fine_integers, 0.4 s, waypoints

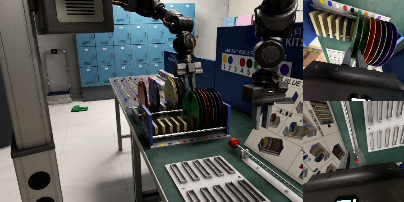R 488 -395 142, 0 0 -100, -97 24 0, 22. L 480 -68 172, -7 -34 -94, 97 -24 1, 14. Base. Camera -99 -819 413, 45 85 -28, 88 -47 -3
48815,-39532,14185,-19352,24699,-42,2216,48038,-6792,17152,22797,17806,-3954,1424,0,0,0

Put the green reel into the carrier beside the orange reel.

48806,-39559,14200,-19353,24699,-41,2216,48223,-6064,17722,22810,17816,-3919,2924,-3,-1,0
